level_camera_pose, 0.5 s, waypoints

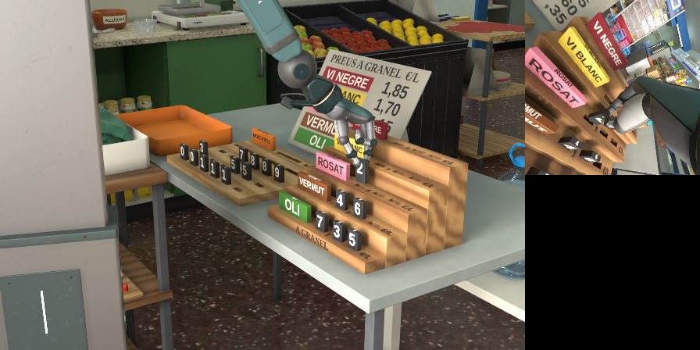R 198 461 1436, 20 96 -21, 88 -8 48, 2, tips 14 35 124, 16 57 125, 7 45 63. Base. Camera 1398, 0 33 95, 100 1 0
R550615609520596479588492548002t500500500i500500500m500500500 B500500500

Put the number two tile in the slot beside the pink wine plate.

R550618609520596479587493549000t500506498i501494498
